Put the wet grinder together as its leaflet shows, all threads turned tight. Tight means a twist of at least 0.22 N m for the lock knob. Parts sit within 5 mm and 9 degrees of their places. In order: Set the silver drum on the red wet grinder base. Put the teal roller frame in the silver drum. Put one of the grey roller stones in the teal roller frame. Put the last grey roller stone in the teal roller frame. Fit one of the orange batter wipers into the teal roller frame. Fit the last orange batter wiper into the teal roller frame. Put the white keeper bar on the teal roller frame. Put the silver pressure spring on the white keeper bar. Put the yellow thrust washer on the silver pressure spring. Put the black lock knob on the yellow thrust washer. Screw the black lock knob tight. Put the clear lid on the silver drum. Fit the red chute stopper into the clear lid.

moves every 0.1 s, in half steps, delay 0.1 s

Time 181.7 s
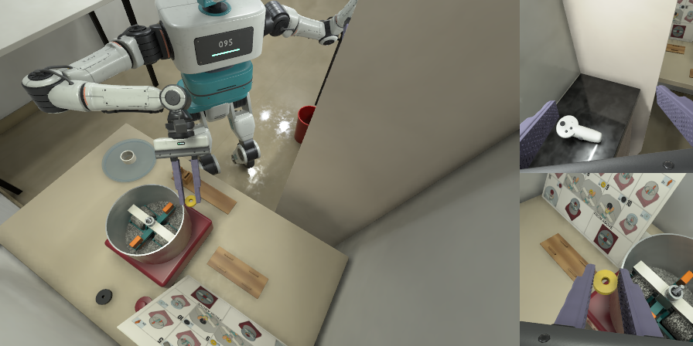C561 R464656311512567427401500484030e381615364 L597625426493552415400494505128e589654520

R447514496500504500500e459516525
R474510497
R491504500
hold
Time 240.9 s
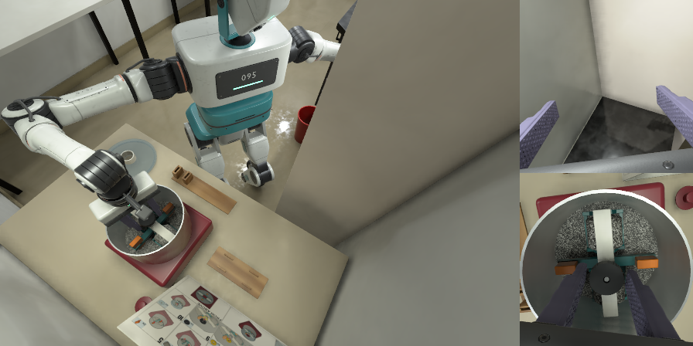C561 R437668302500600500434500424051e378620344 L617625388493552415400494505128e608654483

R500500500500400500500
R502500501501400498500
R500502500502400501500
R498500499500400500500
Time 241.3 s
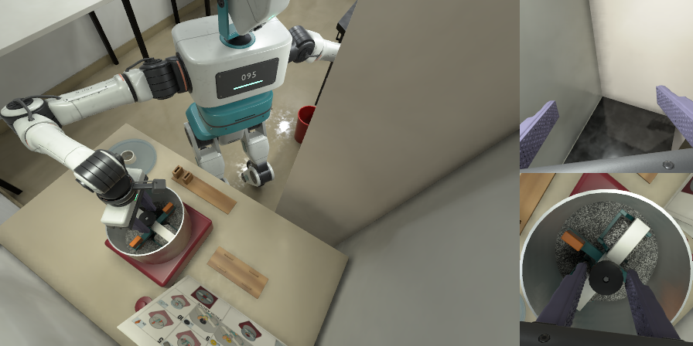C561 R437668302500600500504500400051e378619344 L617625388493552415400494505128e608654483

R500498500500400500500
R500500500500400500500
R500500500500400500500
R500500500500400500500
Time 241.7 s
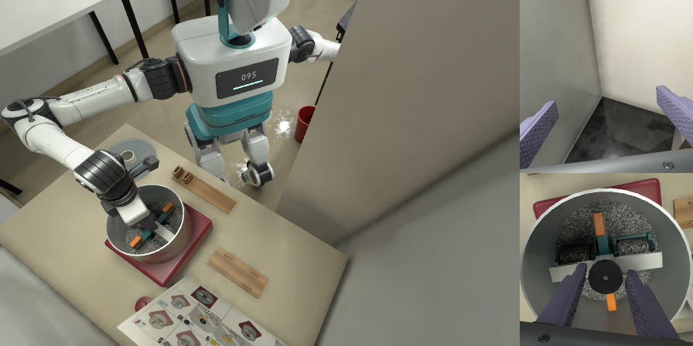C561 R437668302500600500571500430051e378620344 L617625388493552415400494505128e608654483

R500500500500400500500e502494501
R500500500502422501500
R500498500500462500500
hold
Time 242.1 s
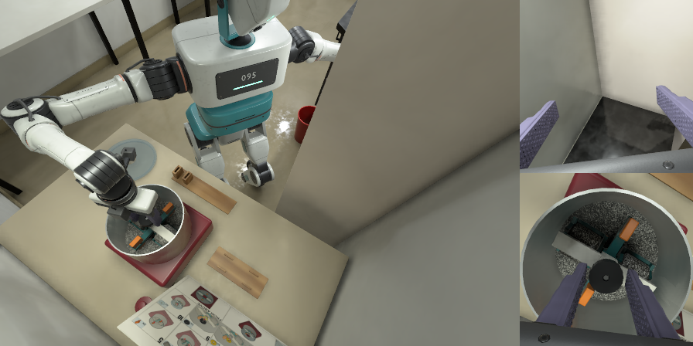C561 R437668302500600500599500485051e378619344 L617625388493552415400494505128e608654483

hold
R500500500500502500484
hold
hold
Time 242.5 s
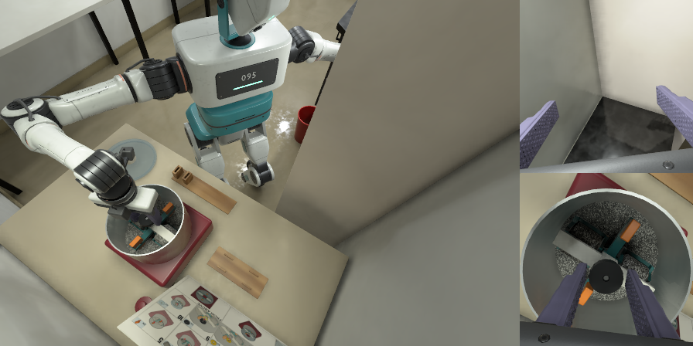C561 R437668302500600500599500486051e378619344 L617625388493552415400494505128e608654483

hold
hold
hold
R500500500500522500500
R500500500500562500500
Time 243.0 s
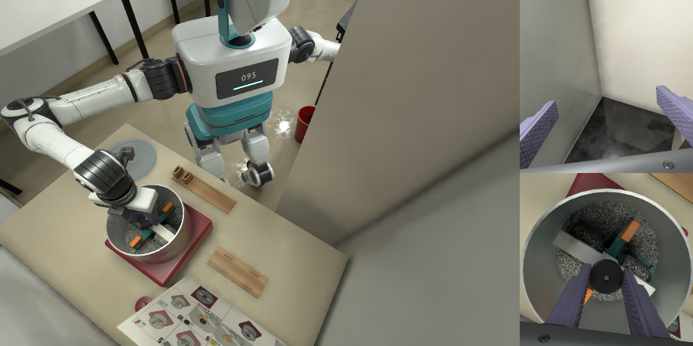C561 R437668302500600500599500484040e378619344 L617625388493552415400494505128e608654483

R502500501500592500500
R500500500500602500500
R500500500500602500504
R501500498500602500504
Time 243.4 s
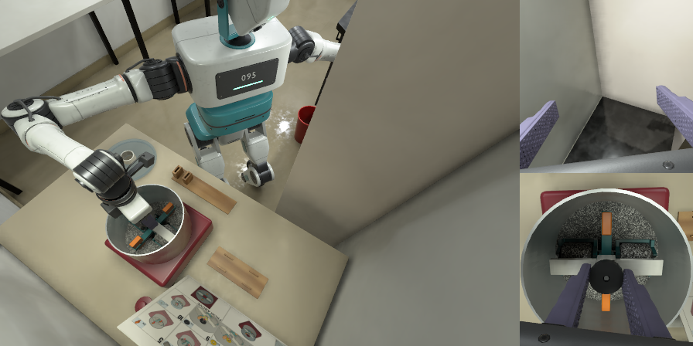C561 R437668302500600500569500428041e378620344 L617625388493552415400494505128e608654483

R501500498502602501500
R501500498500602500500e503492499
R501500498499602502500
R501500498499604502500
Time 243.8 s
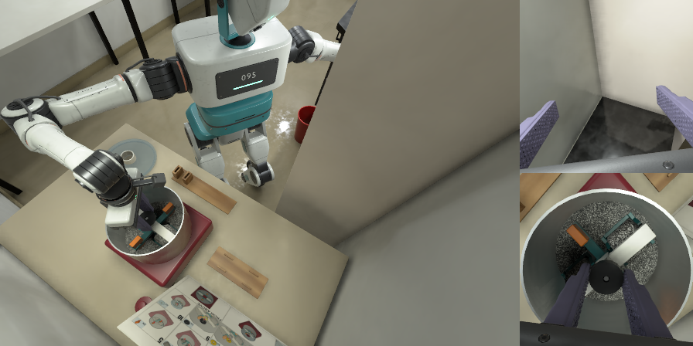C561 R437668302500600500501500400042e378619344 L617625388493552415400494505128e608654483

R501502498500602500500
R500500500500602500500
R497500501500602500500
R500500500500602500500
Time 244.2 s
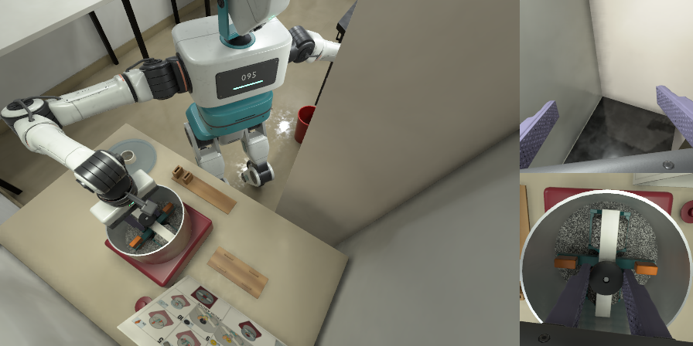C561 R437668302500600500432500426041e378619343 L617625388493552415400494505128e608654483

R500500500500602500500
R500500500500602500500e498496503
R500500500500580500500
R500500500500542500504
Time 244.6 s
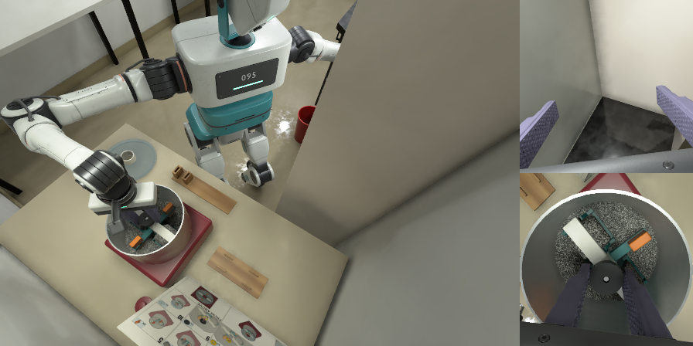C561 R437668302500600500402500482041e378619344 L617625388493552415400494505128e608654483

hold
hold
hold
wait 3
R502500501500500500510
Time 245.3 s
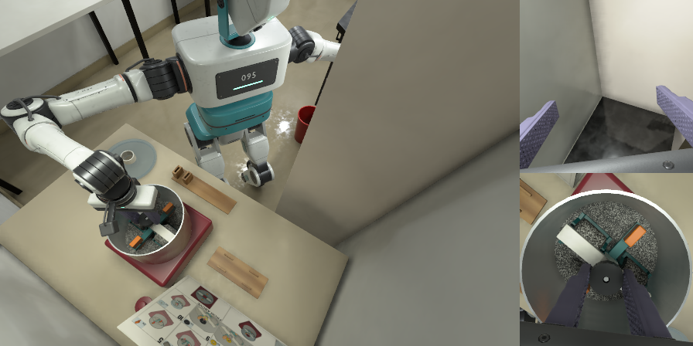C561 R437668302500600500400500500041e378619344 L617625388493552415400494505128e608654483

hold
R500500500
hold
R500500500500478500500
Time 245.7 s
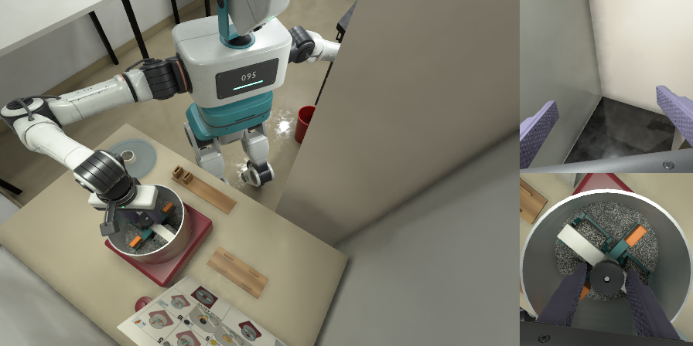C561 R437668302500600500400500500051e378619344 L617625388493552415400494505128e608654483

R500500500500438500500
R500500500500410500500
R500500500500402500500
R500500500500402500500
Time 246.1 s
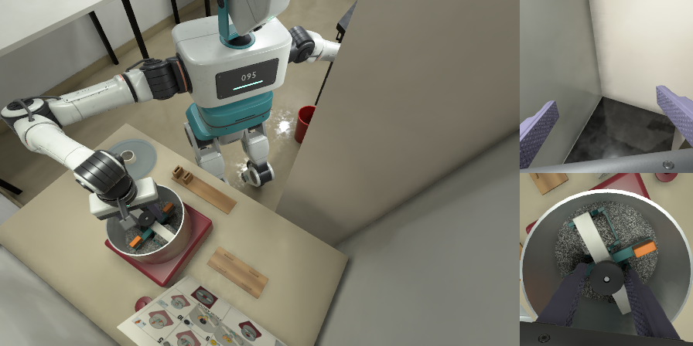C561 R437668302500600500412500453051e378619344 L617625388493552415400494505128e608654483

R500500500500400500500e499496502
R498500499500400500500
R500500500500400500500
R500502500501402498500
